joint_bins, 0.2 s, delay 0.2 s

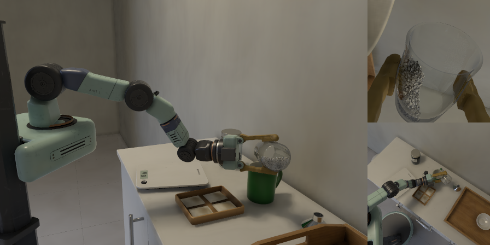R joints 57 92 56 -148 68 -118, 260 -516 156, 6 -99 9, 20 10 98, 67. Torso joints 793. Camera -474 -594 439, 88 38 -27, 40 -92 1

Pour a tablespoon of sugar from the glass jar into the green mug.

127 132 122 128 128 121 149 128
